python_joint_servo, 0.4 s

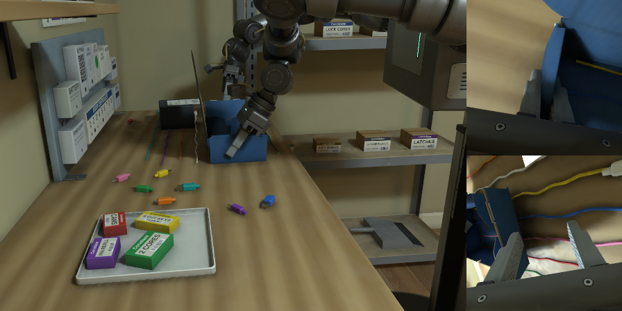R joints 99 53 -117 87 -36 31 -49, 592 -309 68, 15 63 -76, 13 -78 -62, 55. L joints 103 -4 -122 105 -72 -26 29, 555 54 34, 56 10 -82, 18 -98 0, 9. Torso joints 706. Base. Camera 489 1053 371, 6 -94 -33, -100 -5 -2
right.servo_j([1.725, 0.927, -2.049, 1.521, -0.629, 0.548, -0.853])
right.gripper.move(0.055)
left.servo_j([1.792, -0.062, -2.125, 1.825, -1.249, -0.457, 0.512])
left.gripper.move(0.009)
torso.move(0.706)
base.move(0.000, 0.000, 0.000)

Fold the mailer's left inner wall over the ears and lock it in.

right.servo_j([1.726, 0.926, -2.048, 1.520, -0.630, 0.548, -0.851])
left.servo_j([1.797, -0.070, -2.130, 1.843, -1.261, -0.475, 0.532])
left.gripper.move(0.021)
